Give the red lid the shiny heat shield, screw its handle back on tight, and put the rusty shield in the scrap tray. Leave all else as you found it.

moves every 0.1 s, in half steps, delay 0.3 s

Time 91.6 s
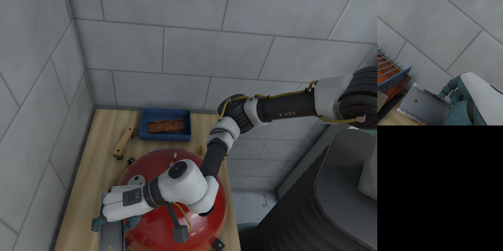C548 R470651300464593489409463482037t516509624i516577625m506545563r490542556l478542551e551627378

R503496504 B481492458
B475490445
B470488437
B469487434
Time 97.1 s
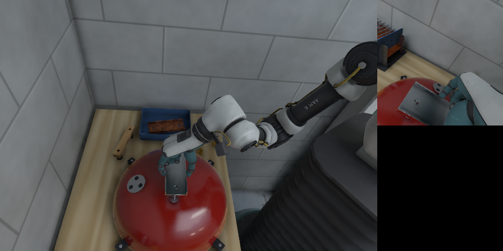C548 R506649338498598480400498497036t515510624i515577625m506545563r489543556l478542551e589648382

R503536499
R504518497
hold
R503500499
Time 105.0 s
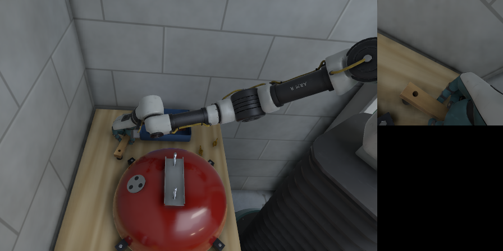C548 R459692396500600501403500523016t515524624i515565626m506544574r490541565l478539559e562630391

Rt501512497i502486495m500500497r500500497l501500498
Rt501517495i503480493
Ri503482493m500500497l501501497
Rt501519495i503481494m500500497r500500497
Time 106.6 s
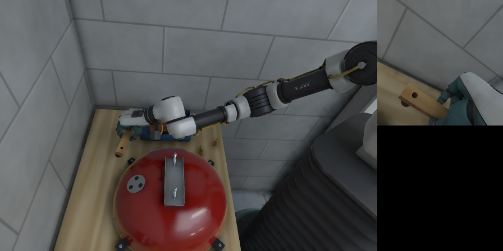C548 R463672385471596502405471514012t515526625i515561626m507544564r490542556l478541552e576636404

R511472474500496504500
R507482486
hold
hold
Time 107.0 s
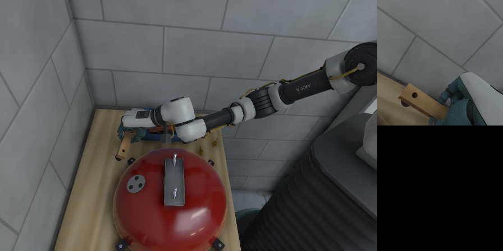C548 R466663376464593501407464509012t515526625i515561626m507544563r490542556l478542551e579638405

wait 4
R501498498
hold
R501496498
hold
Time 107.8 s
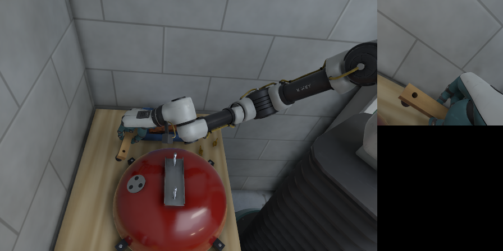C548 R466662375463593500407464508012t515526625i515561626m507544563r490542556l478542551e580638404

hold
B499503496
B497511483
B495522466
R509492495 B494532450
R512490493501500503500 B492539440
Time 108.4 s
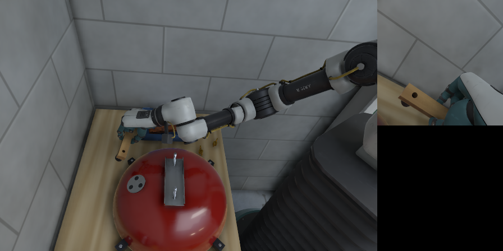C548 R466662375464593501407464509012t515526625i515561626m507544563r490542556l478542551e580638404

B491542435
R500498500 B492542435
B493538441
B494530453
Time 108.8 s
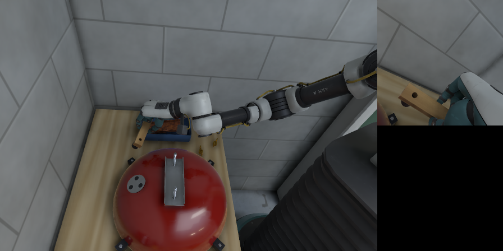C548 R482661390463593506409463521012t515526625i515561626m507544563r490542556l478542551e599638403

B496520469
B498508487
hold
hold
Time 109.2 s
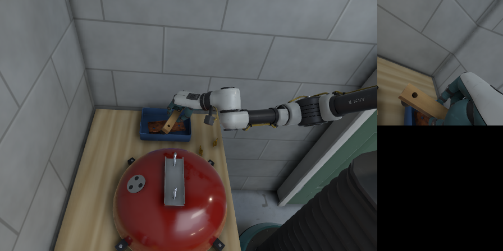C548 R505661405465593512415463536012t515526625i515561626m507544563r490542556l478542551e622638398

hold
hold
hold
hold
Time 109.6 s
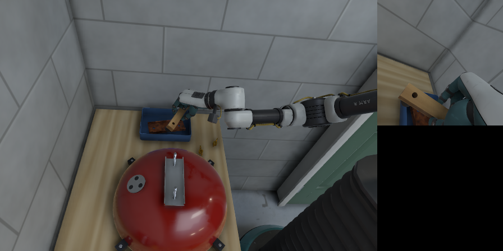C548 R508662408465593512415463538012t515526625i515561626m507544563r490542556l478542551e625638398

hold
hold
hold
hold
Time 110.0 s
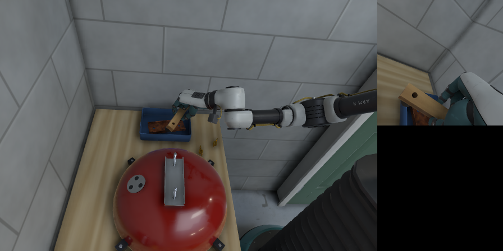C548 R508661407465593513415463538012t515526625i515561626m507544563r490542556l478542551e625638397

R488486479501498498500
R476476457501494498500
R462464432501490498500
R461458416501486498500
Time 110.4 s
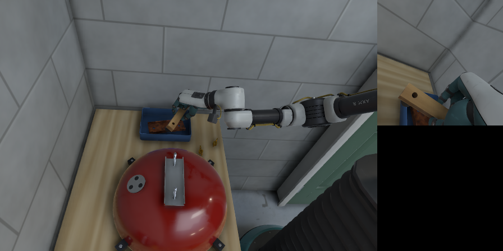C548 R508662407465593513415463538012t515526625i515561626m507544563r490542556l478542551e625638397

R463452404501482503500
R472450399500480504500
R483450398499478506500
R492448398500476504500
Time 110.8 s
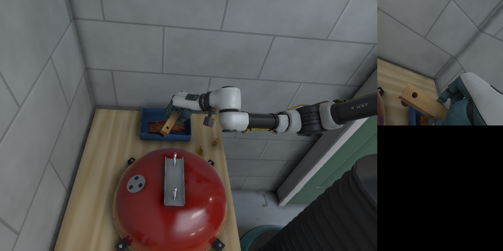C548 R501656396466593511413464533012t515526625i515561626m507544563r490542556l478542551e617640387

R502448396500476496500
R508448397501478485500
R515452401501478476500
R519458407502480470500
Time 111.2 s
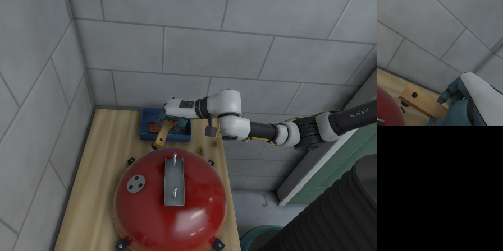C548 R496647376462592506410461520012t515526625i515561626m507544563r490542556l478542551e611642374

R524464420502484465500
R528468429500486464500t503519495m500501500r500501500
R531476437500490469500
R532484444499492475500
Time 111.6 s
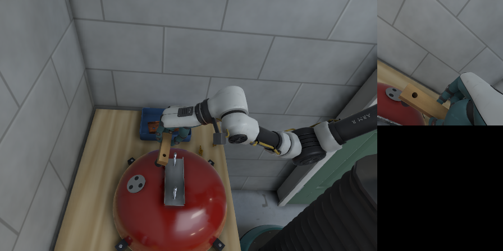C548 R499639356475597502403475506012t515526625i515561626m507544563r490542556l478542551e603639359

R526498461499494484500
R518508478500496491500
R510508489
R504502495
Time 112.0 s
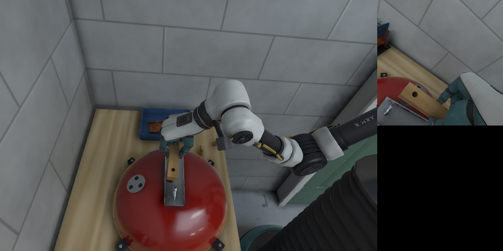C548 R504635343496600500400496498013t516526625i515561626m507545563r490543556l478542551e596633347

hold
hold
R501498498501500498500
R497502496502496492500
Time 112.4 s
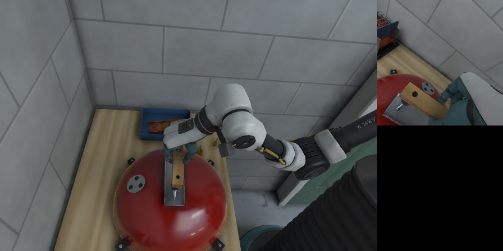C548 R507637341500600500400500497013t516526625i515561626m507545563r490543556l478542551e596633345

R496506498502494487500
R498508499
R500508500
R503508499
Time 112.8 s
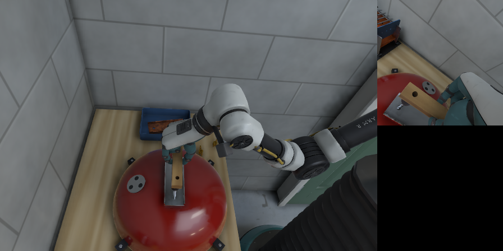C548 R506637340503600501400503495013t516526625i515561626m507545563r490543556l478542551e595632345

R504508497
R504506497
hold
R503500499
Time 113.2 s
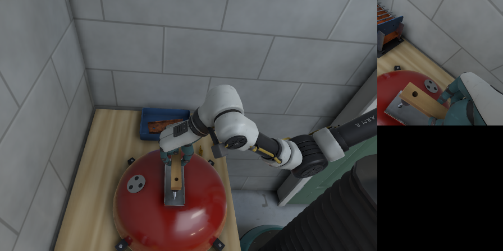C548 R506640341506600501400506494013t516526625i515561626m507545563r490543556l478542551e594631345

R503498499
hold
hold
hold
